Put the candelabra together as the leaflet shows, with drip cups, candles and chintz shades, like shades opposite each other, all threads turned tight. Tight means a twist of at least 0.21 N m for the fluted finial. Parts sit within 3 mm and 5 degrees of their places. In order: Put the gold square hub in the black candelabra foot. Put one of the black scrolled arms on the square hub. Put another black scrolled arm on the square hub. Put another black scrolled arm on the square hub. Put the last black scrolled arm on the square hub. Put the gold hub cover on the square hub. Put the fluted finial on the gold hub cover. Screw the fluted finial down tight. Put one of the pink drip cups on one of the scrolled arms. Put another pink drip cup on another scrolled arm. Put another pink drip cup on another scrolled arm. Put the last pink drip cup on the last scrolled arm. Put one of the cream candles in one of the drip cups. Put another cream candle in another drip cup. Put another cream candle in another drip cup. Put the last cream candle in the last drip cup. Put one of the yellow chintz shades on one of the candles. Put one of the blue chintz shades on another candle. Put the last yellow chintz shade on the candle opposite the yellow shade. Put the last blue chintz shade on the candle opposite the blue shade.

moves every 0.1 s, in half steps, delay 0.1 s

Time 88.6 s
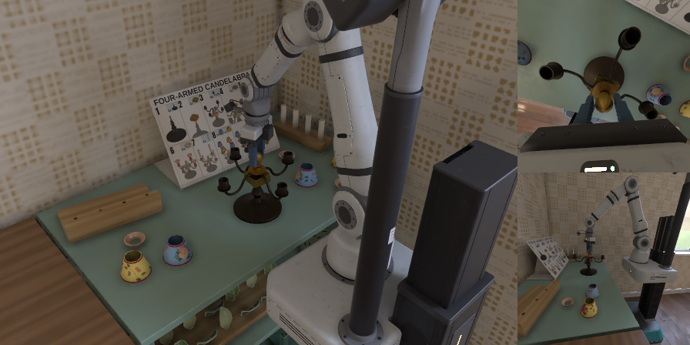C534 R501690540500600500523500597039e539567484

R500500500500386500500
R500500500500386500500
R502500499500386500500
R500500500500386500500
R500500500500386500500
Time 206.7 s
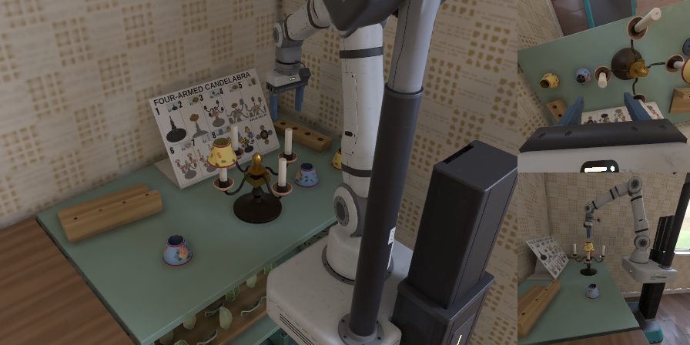C534 R526663564499600499414499450074e551566485

R574556561499522498500
R559576549502522499500
R538596531502522499500
R520608516502522499500
R506616506500522500500
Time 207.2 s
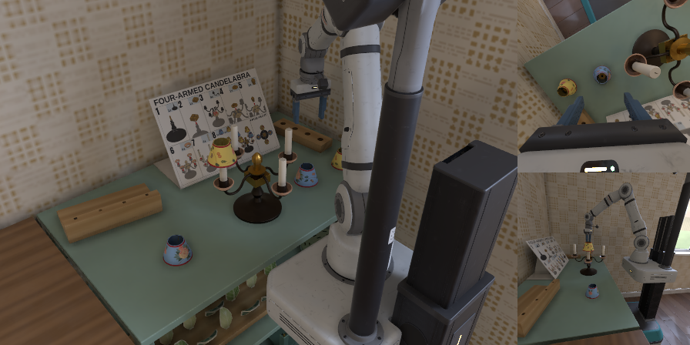C534 R541681576500600499406499467074e553572501

R503616501500520500500
R499610498500514500500
R499598498502508499500
R499576498502504499500
R500552500
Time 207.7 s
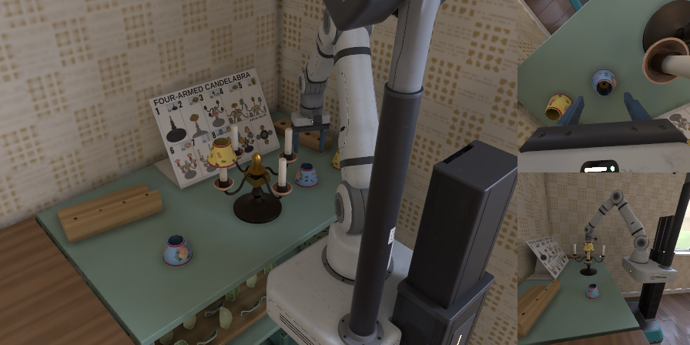C534 R542706577500600499402500479074e551580513

R500526500
hold
hold
hold
hold
R499522503500502500489
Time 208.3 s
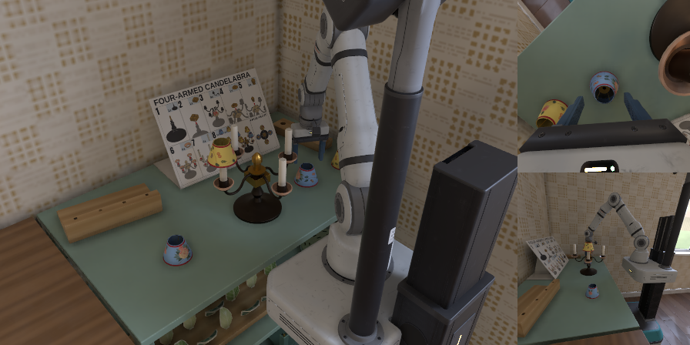C534 R542713577500600500402500480074e550583517

R497542503
R497552503
R499540503
R500524500
hold
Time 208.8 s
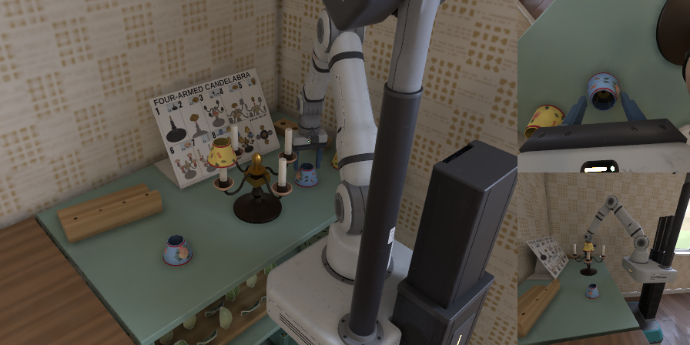C534 R541722577500600500402500481063e549589522

R500500500
R502498499500500500487
hold
R500500500
hold
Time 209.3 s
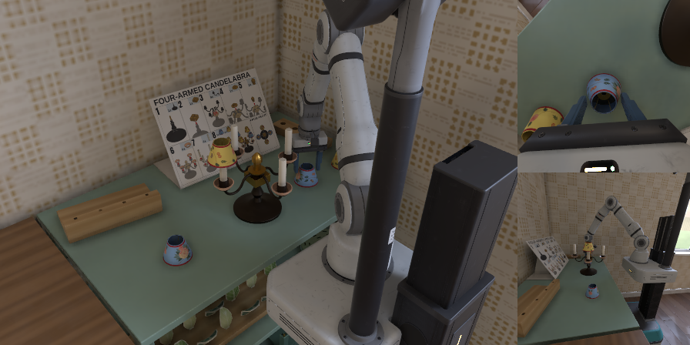C534 R541723577500600500402500481062e549589523

hold
hold
R500494500
R500474500
R500448500500498500500
R500418500
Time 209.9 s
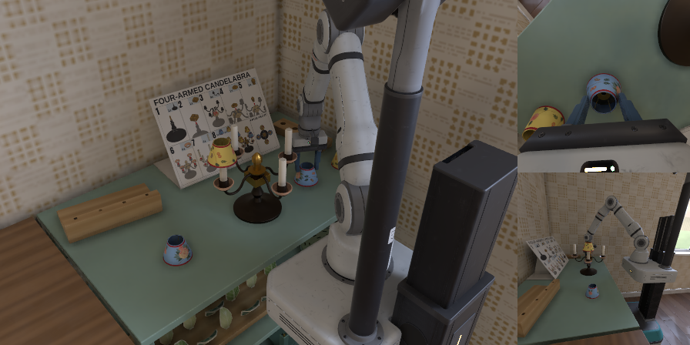C534 R541721577500600500402500481054e549588522

R500396500500496500500
R500384500500492500500
R502382499500490500500
R501382502498490501500
R498382501498490501500
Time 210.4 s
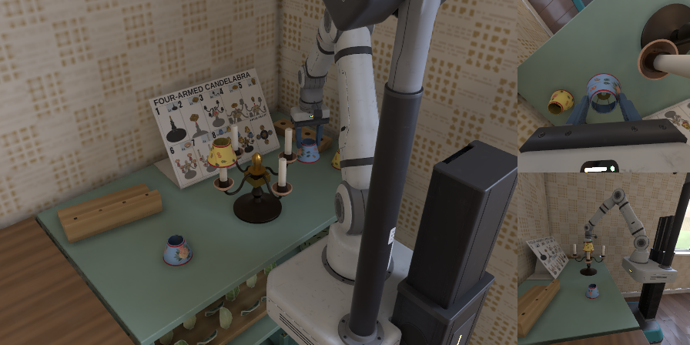C534 R541696577500600500403500476054e551577507

R489384500500490500500
R477388495500488500500
R454396491500488500500
R431410486500488500500
R413428482500488500500
